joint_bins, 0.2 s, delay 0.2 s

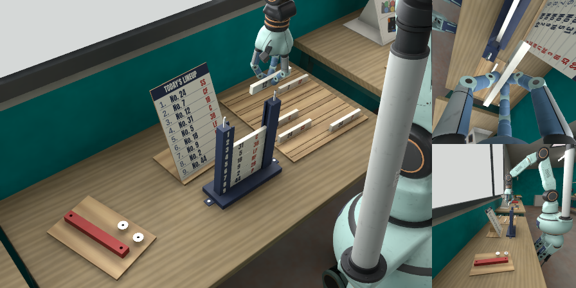R joints -3 6 114 -1 53 3, 396 23 296, 0 0 -100, 100 1 0, 9, tips 0 -16 147, 9 6 144, -8 6 144. Torso joints 282. Base. Camera -317 796 1036, 55 -47 -69, -62 -78 3

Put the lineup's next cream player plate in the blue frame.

107 124 132 125 129 150 0 128 128 128 128 128 128 128 128 128 128 128 128 128
